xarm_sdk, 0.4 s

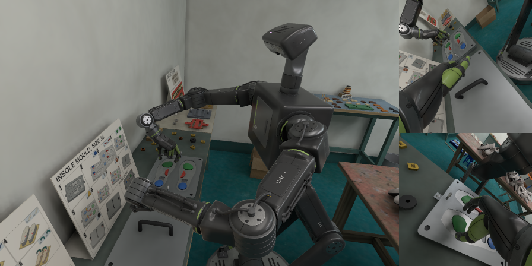R 442 -241 53, 0 0 -100, -97 22 0, 60, tips 15 9 125, 24 84 126, 7 84 125, -10 41 63, -22 40 57. L 465 183 82, 0 -1 -100, 21 98 -1, 0, tips 65 -95 79, 23 -80 105, 5 -84 111, -13 -78 106, -31 -68 91. Base. Camera 418 799 699, -10 -89 -44, -99 9 5
right.set_servo_cartesian([441.6, -241.2, 53.4, 179.8, -0.2, -103.0])
right.set_gripper_position(532)
right.move_thumb(15.2, 8.8, 124.6)
right.move_index(24.2, 84.2, 125.7)
right.move_middle(6.7, 83.6, 125.3)
right.move_ring(-10.0, 41.0, 63.2)
right.move_little(-21.7, 40.1, 57.2)
left.set_servo_cartesian([464.7, 183.2, 82.1, -179.6, 0.2, 167.8])
left.set_gripper_position(0)
left.move_thumb(64.5, -95.3, 79.4)
left.move_index(23.1, -80.5, 104.8)
left.move_middle(4.5, -83.9, 111.1)
left.move_ring(-13.4, -78.4, 105.8)
left.move_little(-31.5, -68.5, 91.2)
base.move(0.0, 0.0, 0.0)

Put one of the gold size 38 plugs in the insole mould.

right.set_servo_cartesian([385.4, -313.2, 82.0, 179.8, -0.3, -103.4])
right.set_gripper_position(527)
right.move_thumb(15.2, 9.1, 124.7)
right.move_index(24.2, 83.9, 125.8)
right.move_middle(6.7, 84.2, 125.3)
right.move_ring(-10.0, 40.1, 65.3)
right.move_little(-21.1, 39.3, 59.3)
left.set_servo_cartesian([464.1, 182.7, 82.5, -179.7, 0.2, 167.8])
left.move_thumb(65.1, -96.2, 79.3)
left.move_index(23.1, -79.9, 104.5)
left.move_middle(4.4, -84.6, 110.6)
left.move_ring(-13.4, -78.3, 105.8)
left.move_little(-31.5, -69.0, 90.9)
base.move(0.1, -0.1, 0.0)
